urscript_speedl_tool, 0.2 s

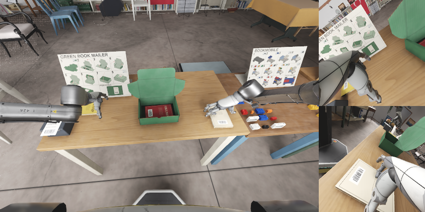R 383 662 467, 4 100 -5, -100 4 -3, 104, tips 6 -39 115, 25 143 112, 5 79 120, -11 143 108. L -318 566 449, 6 100 -4, 10 -5 -99, 73, tips 9 5 134, 27 -125 127, 6 -44 69, -12 -125 124. Base. Head 0 50. Camera 677, 0 77 64, 100 0 0

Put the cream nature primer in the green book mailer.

speedl(in_tool([0.000, 0.000, 0.000, 0.00, 0.00, 0.00]), a=5) # right
rq_move(0) # right
set_thumb([0.000, 0.000, 0.000]) # right
set_index([0.000, 0.000, 0.000]) # right
set_middle([0.000, -0.005, -0.001]) # right
set_ring([0.000, 0.000, 0.000]) # right
speedl(in_tool([-0.145, -0.098, -0.003, 0.02, 0.01, 0.06]), a=5) # left
rq_move(74) # left
set_thumb([0.000, 0.000, 0.000]) # left
set_index([0.000, 0.000, 0.000]) # left
set_middle([0.000, 0.000, 0.000]) # left
set_ring([0.000, 0.000, 0.000]) # left
set_base([0.000, 0.000, 0.00])
set_head([0.00, 0.00])
